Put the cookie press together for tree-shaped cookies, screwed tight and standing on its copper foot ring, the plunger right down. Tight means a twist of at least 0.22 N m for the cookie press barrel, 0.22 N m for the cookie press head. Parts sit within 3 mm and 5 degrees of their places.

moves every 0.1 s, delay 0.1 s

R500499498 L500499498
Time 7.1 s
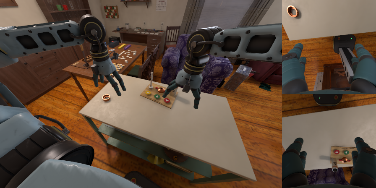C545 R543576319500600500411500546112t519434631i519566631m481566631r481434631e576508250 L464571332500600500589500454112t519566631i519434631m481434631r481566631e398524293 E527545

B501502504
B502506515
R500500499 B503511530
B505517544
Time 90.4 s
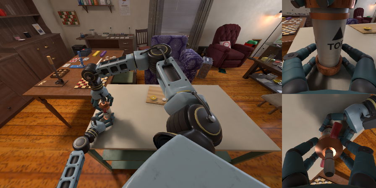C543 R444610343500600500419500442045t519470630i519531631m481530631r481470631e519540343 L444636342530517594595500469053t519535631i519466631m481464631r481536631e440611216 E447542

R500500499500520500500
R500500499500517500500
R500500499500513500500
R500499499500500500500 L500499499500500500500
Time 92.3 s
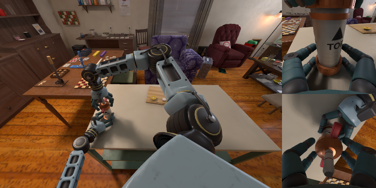C543 R444610343500600500409500459060t519462631i519538631m481538631r481462631e519540343 L444636342531518594595500469054t519536631i519465631m481464631r481536631e440611216 E447542

R500467498 Lt500513500m500520498r500480498
R500454498t500497500m500504500r500496500 Li500492500m500518499r500483499
R501442498 Lm500515499r500486499
R503437497 Lm500512500r500488500
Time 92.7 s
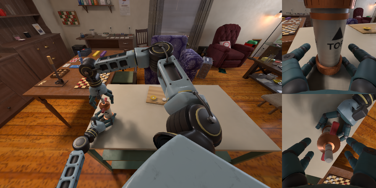C543 R444603343500600500409500459079t519452631i519547631m481548631r481453631e520537342 L444636342531518594595500469086t519552631i519450631m481463632r481537632e440611216 E447542

R513442492 Lm500509500r500491500
R524452485 Lm500506500r500494500
R530466482e526490499 Lm500503500r500497500
R530479482e525493499 Lm500501500r500499500
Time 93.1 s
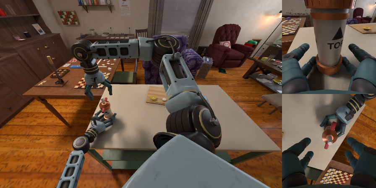C543 R447584341499600500409500459080t519452631i519548631m481548631r481452631e524532341 L444636342531517594595500469088t519552631i519448631m481463633r481538633e440611217 E447542

R522490486 Lm500498500r500502500
Lm500495500r500504500
Lm500493499r500507499
Lm500490499r500510499
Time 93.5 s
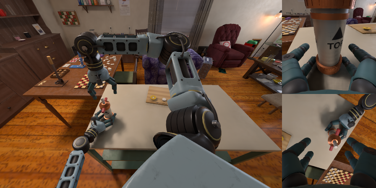C543 R454579337499600500409500459080t519452631i519548631m481548631r481452631e531530341 L444636342531518594595500469088t519552631i519448631m481461633r481540633e440611217 E447542

R501499498 Lm500490499r500510499
Lm500492499r500508499
Lm500495499
hold
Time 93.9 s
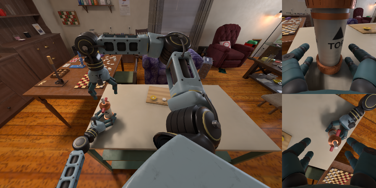C543 R455579337500600500409500459080t519452631i519548631m481548631r481452631e531530341 L444636342531518594595500469088t519552631i519448631m481450632r481550632e440611217 E447542

L499499495
L497498487
L494497476
L490496464
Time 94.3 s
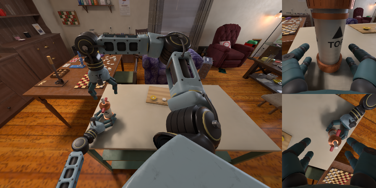C543 R455579337500600500409500459080t519452631i519548631m481548631r481452631e531530341 L443636341531518594595500469088t519552631i519448631m481448631r481552631e439612215 E447542

L488493457
L488487455
L489481458
L492478466
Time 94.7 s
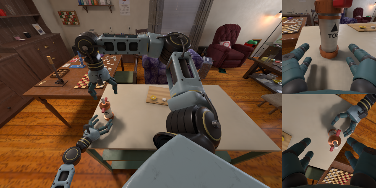C543 R455579337500600500409500459080t519452631i519548631m481548631r481452631e531530341 L440633328530518594595500469088t519552631i519448631m481448631r481552631e434615203 E447542

L494478476
L497484486
hold
hold
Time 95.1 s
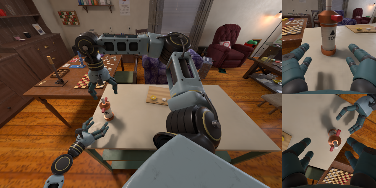C543 R455579337500600500409500459080t519452631i519548631m481548631r481452631e531530341 L438627321530518594595500469088t519552631i519448631m481448631r481552631e430615194 E447542

hold
hold
hold
hold
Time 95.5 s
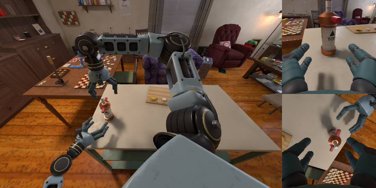C543 R455579337500600500409500459080t519452631i519548631m481548631r481452631e531530341 L437627321531518594595500469088t519552631i519448631m481448631r481552631e429615193 E447542

hold
hold
hold
hold
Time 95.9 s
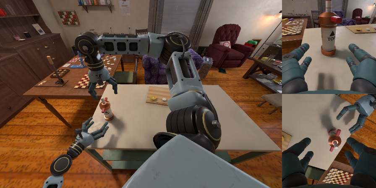C543 R455579337500600500409500459080t519452631i519548631m481548631r481452631e531530341 L437627321531518594595500469088t519552631i519448631m481448631r481552631e429615193 E447542

done
